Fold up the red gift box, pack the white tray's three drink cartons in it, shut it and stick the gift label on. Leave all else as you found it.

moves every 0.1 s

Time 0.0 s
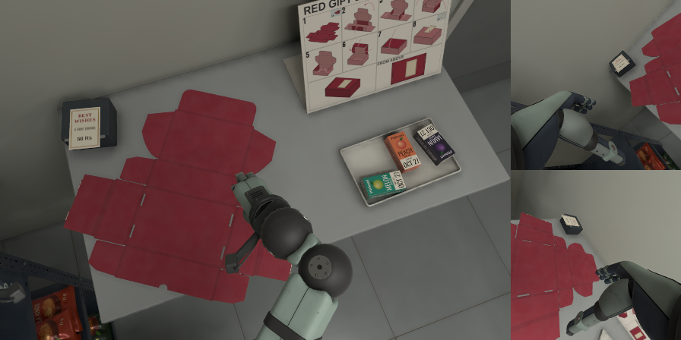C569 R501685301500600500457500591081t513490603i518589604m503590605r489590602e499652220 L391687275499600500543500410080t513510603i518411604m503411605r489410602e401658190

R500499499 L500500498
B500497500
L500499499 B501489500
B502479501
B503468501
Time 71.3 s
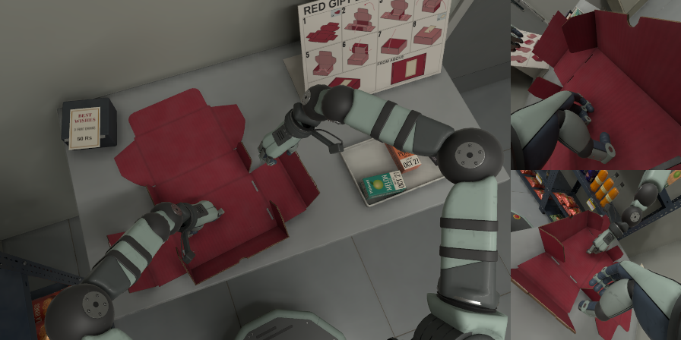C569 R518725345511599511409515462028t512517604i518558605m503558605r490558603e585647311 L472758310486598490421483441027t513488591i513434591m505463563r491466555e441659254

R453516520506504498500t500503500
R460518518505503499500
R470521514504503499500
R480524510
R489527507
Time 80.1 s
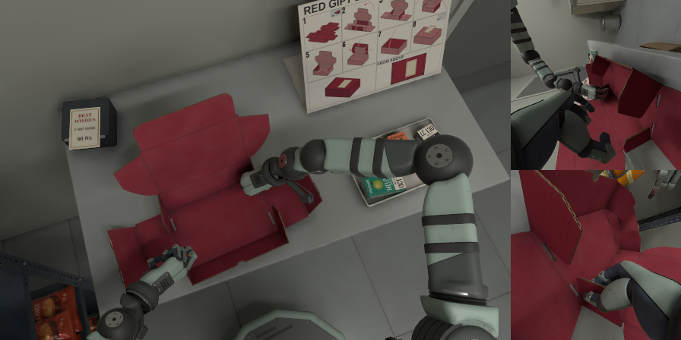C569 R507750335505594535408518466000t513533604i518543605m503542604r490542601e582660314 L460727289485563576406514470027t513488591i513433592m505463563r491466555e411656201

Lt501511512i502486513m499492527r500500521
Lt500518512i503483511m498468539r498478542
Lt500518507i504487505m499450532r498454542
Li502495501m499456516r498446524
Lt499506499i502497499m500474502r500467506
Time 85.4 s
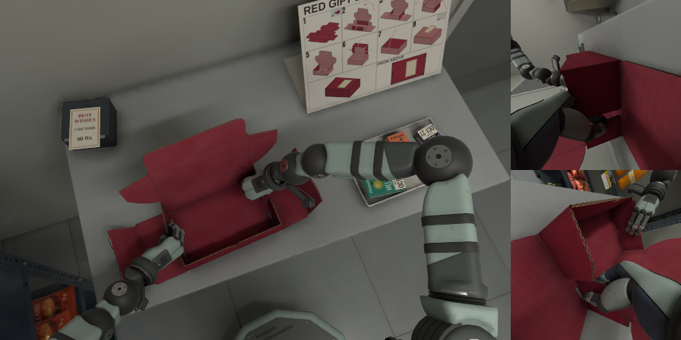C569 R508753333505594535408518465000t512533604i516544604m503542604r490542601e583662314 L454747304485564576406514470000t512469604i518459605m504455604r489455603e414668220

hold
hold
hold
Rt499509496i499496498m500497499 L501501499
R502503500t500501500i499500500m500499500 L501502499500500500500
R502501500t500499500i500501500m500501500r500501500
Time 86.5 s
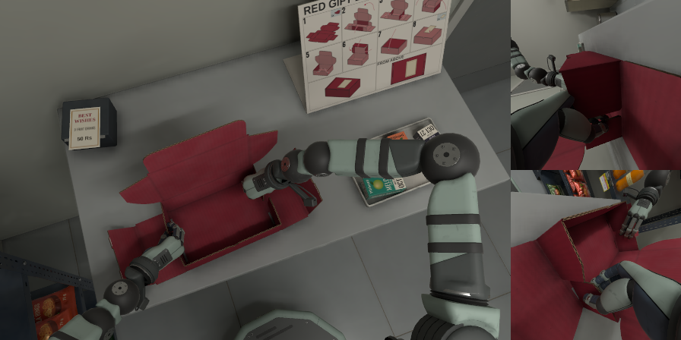C569 R509747332506594534408518466004t512530604i518547605m503546604r490546601e585658314 L454748304486564575406514470000t513469604i521460605m504457604r490456603e414668221

R507465493494502501500t500488501i500512501m500514501r500512501
R510467495489503501500t500488501i500513501m500513501r500514501
R514468496486503502500t500488500i500512500m500512500e518493495 Lt505480492r500505498
R518469497484504503500t500488500i500512500m500512500r500514500 Le499506499
R525475500484505505500t500488500i500512500m500512500r500513500
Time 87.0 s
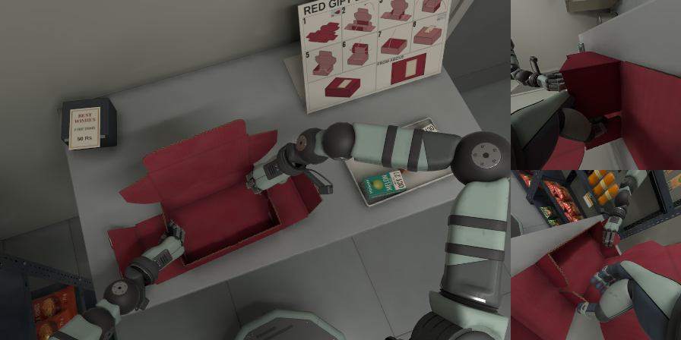C569 R515729329504599514406508468041t512512604i518565605m503566605r490563602e595651311 L455748304486564575406514470000t512469604i519460605m504457604r489456603e414669220

R532483503486505506500t500488500i500512500m500511500r499514500 L499503499
R541492507489505508500t500492500m500508500
R548499510491506510500t500496500r500505500
R553504511493506512500
R554505511494506512500
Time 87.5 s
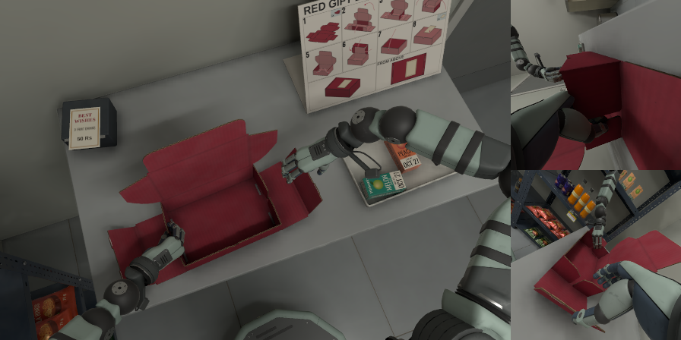C569 R537725333488599494403487478064t512501605i518577605m503577605r490577602e617656303 L455748304486564575406514470000t512469604i519460605m504457604r489456603e414669220

R543504509496505509500
R529503506497504506500
R513502503
R503501500
hold
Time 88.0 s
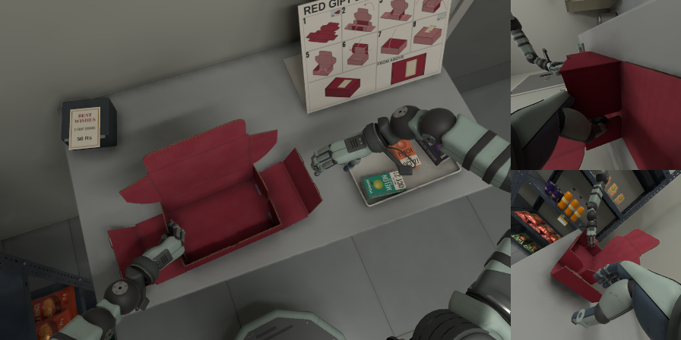C569 R550727336478597490404476484064t512501605i518577605m503577605r490578602e626661298 L455748304486564575406514470000t512469604i519460605m504457604r489456603e414669220

hold
hold
hold
R500499499
R500498499
hold
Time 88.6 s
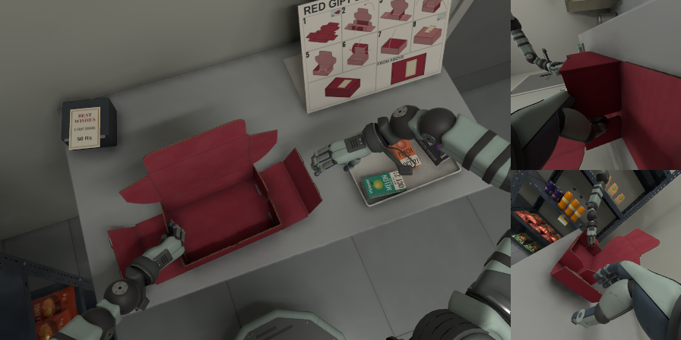C569 R550726336478597490404477484064t512501605i518577605m503577605r490578602e626661298 L455748304486564575406514470000t512469604i519460605m504457604r489456603e414669220

hold
hold
R506520503497502507500 Lt506480492r501506497
R511539506494503512500
R506543503494502512500e497531506
R494535498496500511500
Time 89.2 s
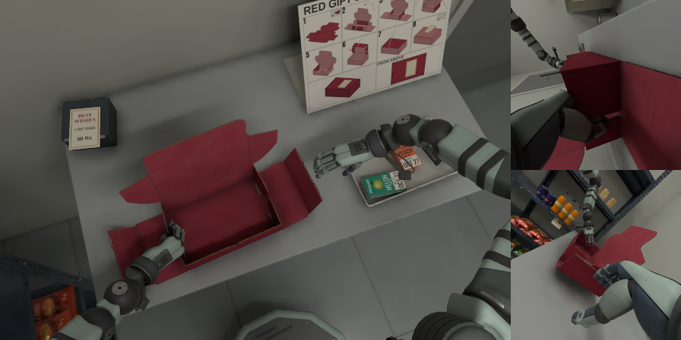C569 R553737338468594486407466489064t512501605i518577605m503577605r490578602e625669299 L455748304486564575406514470000t512469604i519460605m504457604r489456603e414669220

R483521492497499509500
R475508489498498508500
R471501488498497508500
R470499489498497510500
R470497489498496513500
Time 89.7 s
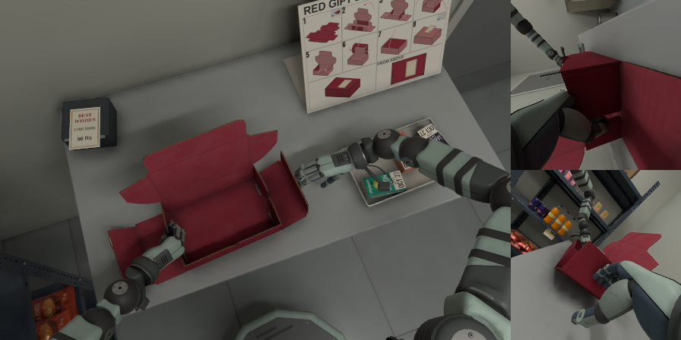C569 R540744333452585479415448487064t512501605i518577605m503577605r490578602e621677302 L455748304486564575406514470000t512469604i519460605m504457604r489456603e414669220

R470495489499495514500
R470495489499494513500 Li498512494
R470494489500495510500
R469494488501495507500m501501500
R469493488502496504500 Li500510495
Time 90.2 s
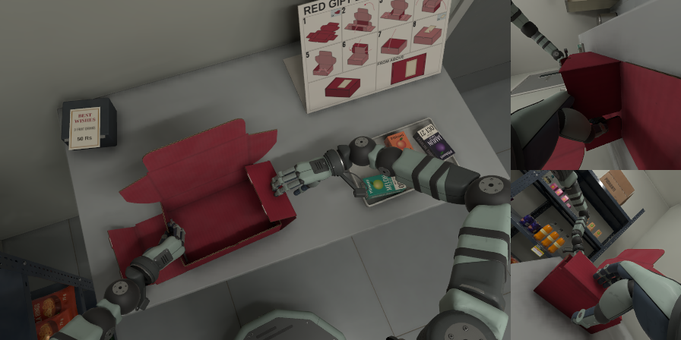C569 R526741328438573473428433482064t512501605i518577605m503577605r490578602e613685305 L455748304486565575406514470000t512469604i516460605m504457604r489456603e414669220

R470492488503497501500
R472491489504498499500 Li501509496
R480494491503498498500
R489496495m500500501
R495498498t501502500
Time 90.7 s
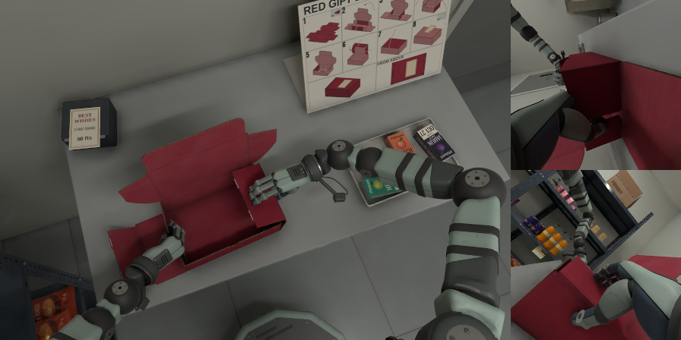C569 R512738322439574473430433475066t512499604i518577605m504578605r490578602e608683308 L455748304486564575406514470000t512469604i515459605m504457604r488456603e414669220

Rt501503500
Rt500504500i500498500r500498500
Rt500508501i500496501m500497500r500495500 Lt506481493i501511496
Ri500496500
Rt500508500i500496500m500497499r500496500
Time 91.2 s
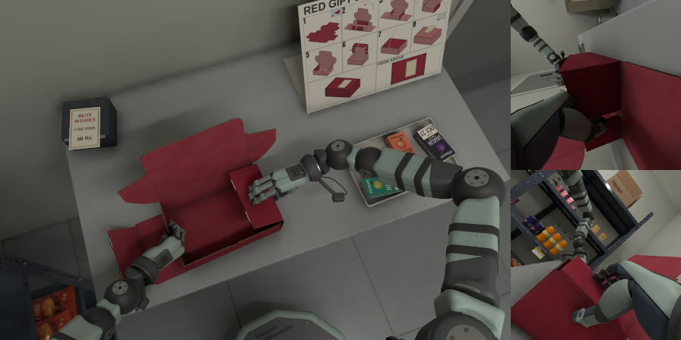C569 R512737322439574473430433475060t513503605i518575606m504577606r490574602e607683308 L455748304486564575406514470000t512468604i515459605m504456604r488456603e414669220

Rt500504500i500498500r500497500
Rm500498500r500497500
Ri500498500m500498500r500497500
R499501499501500498500t500506500i500496500m500497500 Lt507474487i501516492m500505497
R497503498504500493500 Lt508465479i500522488m500509496r502508496
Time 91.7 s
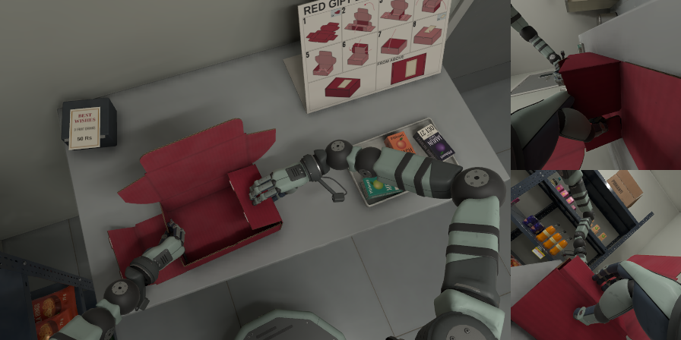C569 R512738322439575473429434475055t513506605i518572606m504574605r490569602e607683309 L455748304486564575406514470000t512468604i516459605m504457604r488456603e414669220

R495505498506499488500t500506500i500496500m500497500r500498500e493487505 Lt508464478i500522487m501509495
R495506498506499486500t500506500i500496500m500497500r500497500 Li499523486
R495507498506499486500t500506500i500496500m500497500 Li498524486m501509495
R496508498506499487500t500506500r500498500
R497509498506500487500t500507500i500496500m500497500r500498500
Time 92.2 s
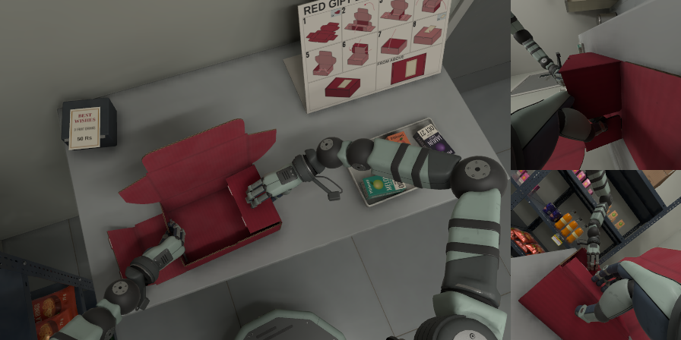C569 R511741322458589482417455467047t513510605i517568606m504570605r490566602e603675311 L455748304486564575406514470000t512468604i517459605m504457604r489456603e414669220

R498509498505500488500r500497500
R499509499505500489500t500507499i500495499m500497500r500497500
R499509499504500490500m500497500r500497500
R500510499503500491500t500506499i500495500m500496500r500496500
R500509499503500492500t501506500r500496500
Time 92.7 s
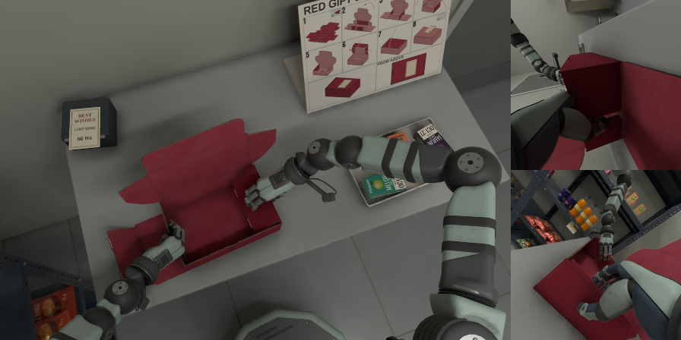C569 R511745322475596489411472464039t513514604i517564605m504567605r490563602e598669313 L455748304486564575406514470000t512468604i517459605m503457604r489456603e414669220

R501509499503500493500i500496500m500497500r500498499
R502509500502500494500t501506499i500496499m500497499r500498499
R502509500502500495500t500508498i500495499m500496499
R502508500501500496500t500508498i500495499
R502507500t500507499i500495500m500497500
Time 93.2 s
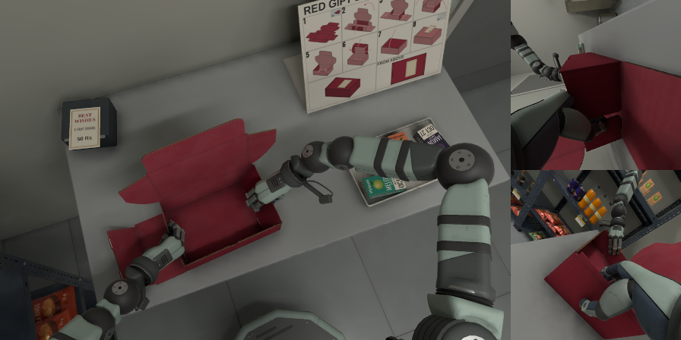C569 R512750323485599494409484463028t513520603i517559605m504561604r490560601e594667313 L455748304486564575406514470000t512468604i517459605m503457604r489456603e414669220

R502507500t500507499i500494499m500497500
R503508500t500508499i500493499r500499500
R504509501t501509498i500491498m500496499
R504509501t501510498i500491498m500496499
R503508500500501500500t501510498i500490498m500495499r500499500
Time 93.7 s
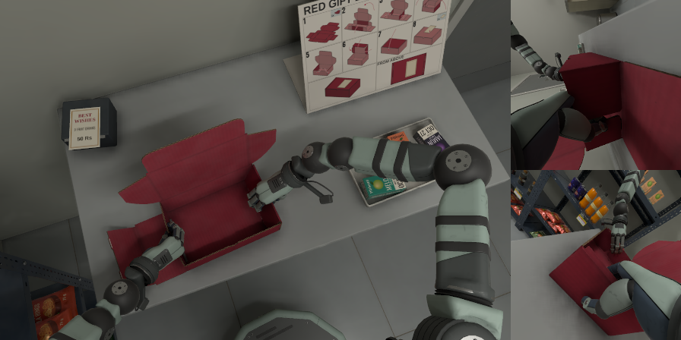C569 R513752323486599494409485463021t513525603i518557605m504559604r490559601e594669314 L454748304486564575406514470000t512468604i517459605m503457604r489456603e414669220

R503507500t501510498i499490498
Rt501511497i499490497m500495499r500499500
R502505500t501512496i499489497
Rt501512496i500489497m500495499r500499500
Rt501513496i500489497r500499500
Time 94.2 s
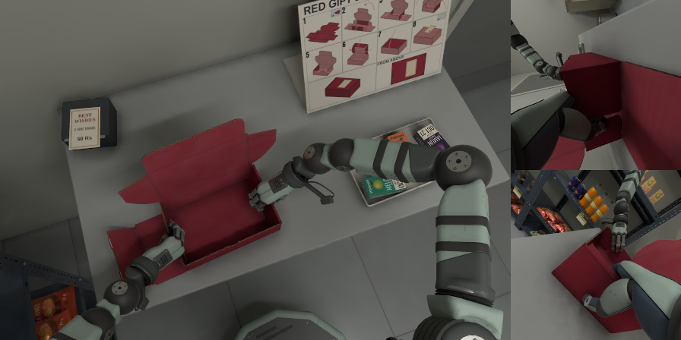C569 R514753323486599494408485463014t513528602i517554604m504555604r490558601e594669314 L455748304486564575406514470000t512468604i517459605m503457604r489456603e414669220

hold
Rt502515495i499488497m500495499r500498500
Rt502516494i499487496m500494498
hold
Rt502518493i500486495m500494498r500498500
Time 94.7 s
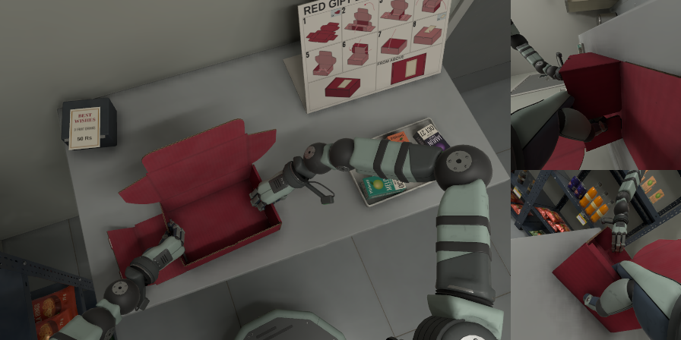C569 R514753323486599494408485463010t513530602i517552604m504553603r490556601e594669314 L455748304486564575406514470000t512468604i517459605m503457604r489456603e414669220

hold
R500504499t502520492i500485495m500493498r500498500 Lt508468482i498522487m501508495r502507497
R500505499499500501500t502521491i499485494r500497500 Lt507471485i498521488m501507496
R501506499 Lt507473487i498519490r501506497
R501507499499500501500t502518493i499487495 Lt506474488i498518490m501506497
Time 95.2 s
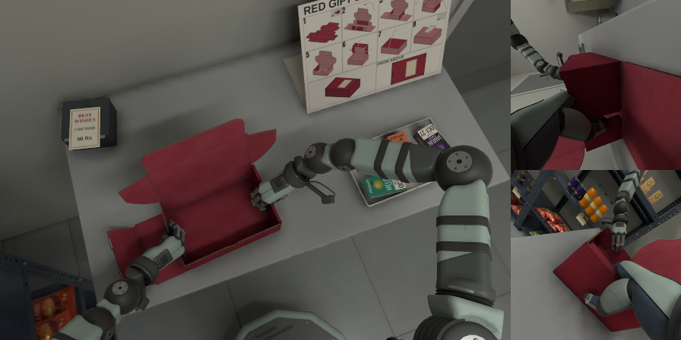C569 R514754324485599494408484463006t513532602i517550604m504551603r490552601e595669313 L455748304486564575406514470000t512468604i517459605m504457604r489456603e414669220

R500508499t502516494r500498499 Lt506475488
R500510499t502514495i500489496 Lt506476489i498517491m500505498
R499513499 Lr501505498
R499514499500500500500 Lt506477490
R500514499t502516494i499492497m500498500
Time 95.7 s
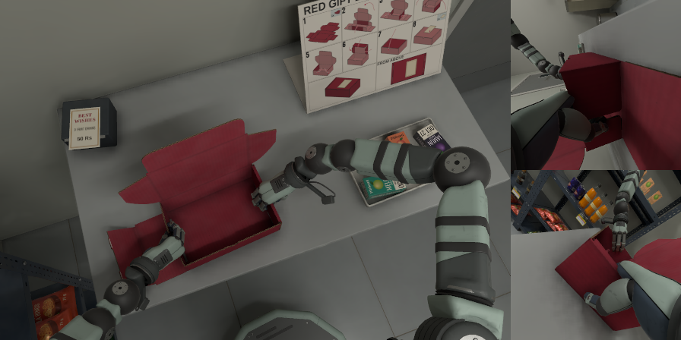C569 R514755324484598494409482463004t513532602i518548604m504549603r490551601e594671314 L455748304486564575406514470000t512468604i518459605m504457604r489456603e414669220

R500517499
R500518498 Li498516492
R500518498
hold
Rt502516494r500500501
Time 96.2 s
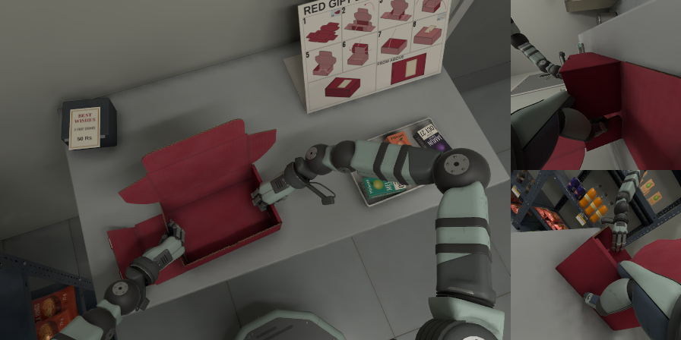C569 R514756324483598494409482463005t514532602i518548604m504549604r490551601e594671314 L455748304486564575406514470000t512469604i518459605m504457604r489456603e414670220

hold
hold
Rr500498500
hold
Rt501515494 Lt505478491
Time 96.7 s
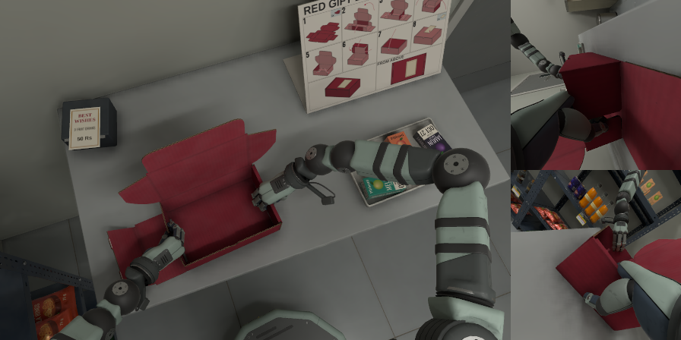C569 R514756324483598494409482463005t514531602i518548604m504549604r490550602e594671314 L455748304486564575406514470000t512469604i518459605m504457604r489456603e414669220

R501517498t501514495i499493498 Lt505479492i498515493
R501518499t501513495i499494498m500499500r500498499 Lt505480492i498514493m500504497
R502519499 Lt505480492
R503520499t501512496 Lt505480492i498513494m500503498
R503521499r500499500 Lt505481493
